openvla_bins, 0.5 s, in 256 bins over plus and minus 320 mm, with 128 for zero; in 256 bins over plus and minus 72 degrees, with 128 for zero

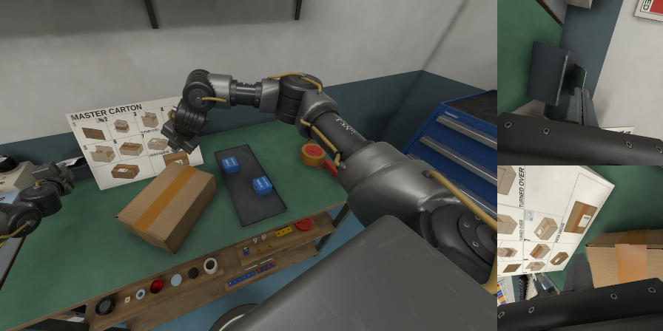R -261 -58 648, -51 36 78, 76 62 21, 0. L -685 4 668, -48 -46 74, -10 -82 -57, 0. Base. Head -29 45. Camera 597, 0 -70 -71

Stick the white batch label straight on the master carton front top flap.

128 128 128 128 128 128 0 130 125 121 128 128 128 1 128 128 128 128 128
